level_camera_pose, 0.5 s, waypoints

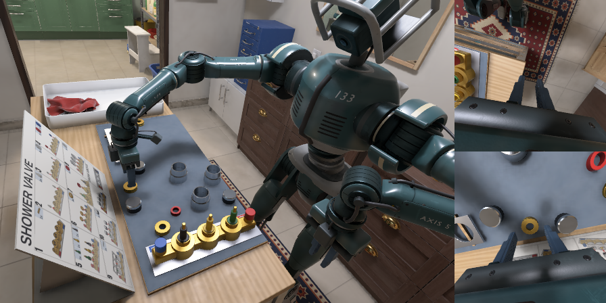R -220 583 610, 0 100 -1, 49 -1 -87, 56. L 274 505 339, 0 100 0, 54 0 -84, 24. Base. Camera 649, 8 59 80, 99 -13 0
R445646402500600499549499413056 L568626335500600500554500416024 B500500500

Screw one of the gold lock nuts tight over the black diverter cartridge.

R445655403500600499549499413056
